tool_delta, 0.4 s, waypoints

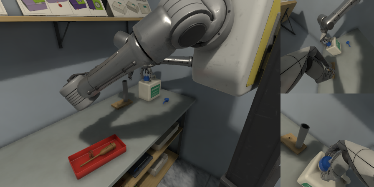R 51 436 1181, 2 100 1, -78 1 63, 54, tips 13 15 134, 26 86 135, 6 86 135, -11 44 71. L -58 297 868, -10 99 3, -26 0 -97, 7, tips 16 -34 134, 17 -66 136, 7 -47 74, -11 -44 66. Base. Camera 629, 0 44 90, 100 0 0

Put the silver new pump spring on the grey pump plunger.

R498501498498502437490t501505500i500495500m500496500r500500500 L500500500500500500493t501496499i501504499m500500497r500499497 B500500500
